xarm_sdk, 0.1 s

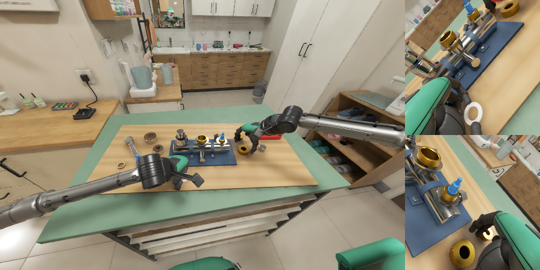R 485 -280 920, 1 0 -100, 94 33 1, 67, tips 14 6 124, 24 88 126, 6 88 125, -10 40 66, -21 39 60. L 404 -6 875, 0 -2 -100, -90 44 0, 20, tips 17 -23 106, 17 -70 107, 6 -44 65, -9 -41 58, -21 -41 52. Base. Head -11 36. Camera 127 -17 1333, 73 -16 -67, -19 -98 2
right.set_servo_cartesian([484.7, -279.5, 919.9, 179.7, 0.0, 109.2])
right.set_gripper_position(592)
right.move_thumb(14.5, 6.0, 124.1)
right.move_index(23.7, 88.1, 125.5)
right.move_middle(6.2, 87.6, 124.9)
right.move_ring(-9.9, 40.2, 65.8)
right.move_little(-21.4, 39.3, 59.6)
left.set_servo_cartesian([403.9, -6.3, 875.4, -179.7, -0.9, -115.9])
left.set_gripper_position(174)
left.move_thumb(17.5, -22.5, 106.2)
left.move_index(16.9, -70.0, 107.5)
left.move_middle(6.1, -44.4, 64.5)
left.move_ring(-9.5, -40.9, 58.3)
left.move_little(-21.3, -40.9, 52.5)
base.move(0.0, 0.0, 0.0)
head.move(-11.3, 36.4)

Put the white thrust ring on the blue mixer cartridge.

right.set_servo_cartesian([484.9, -279.5, 919.8, 179.7, 0.0, 109.2])
right.set_gripper_position(591)
right.move_thumb(14.5, 6.1, 124.1)
right.move_index(23.7, 88.3, 125.5)
right.move_middle(6.1, 87.8, 124.9)
right.move_ring(-9.9, 40.3, 65.2)
right.move_little(-21.4, 39.5, 59.0)
left.set_servo_cartesian([404.0, -6.2, 876.5, -179.9, -0.9, -115.9])
left.set_gripper_position(39)
left.move_thumb(17.3, -24.5, 105.0)
left.move_index(18.0, -65.7, 106.0)
left.move_middle(6.1, -44.4, 64.4)
left.move_ring(-9.6, -41.0, 58.1)
left.move_little(-21.0, -41.1, 52.2)
